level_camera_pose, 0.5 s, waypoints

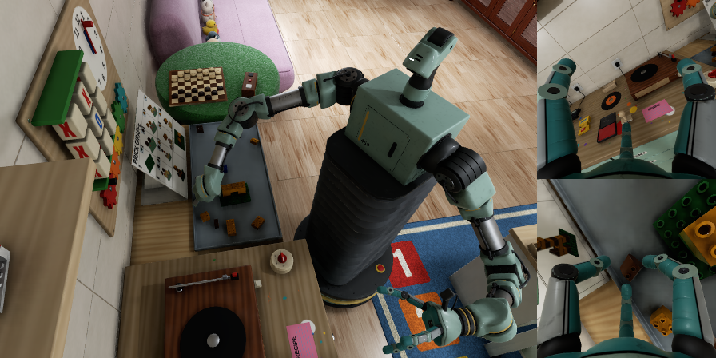R -236 1097 737, -25 86 44, 43 50 -75, 52, tips 0 -34 146, 30 17 147, -29 17 147. L 314 791 167, -100 7 -5, -5 -3 100, 142, tips 0 82 147, 71 -41 147, -71 -41 147. Base. Camera 1138, 3 80 60, 100 -3 0
R441774434475586544543550425052t500500500i500500500m500500500 L578698292400507495495497600142t500500500i500500500m500500500 B500500500

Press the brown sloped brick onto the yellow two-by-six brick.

R441777435475586544543550425053 L579698292400507495495497600142
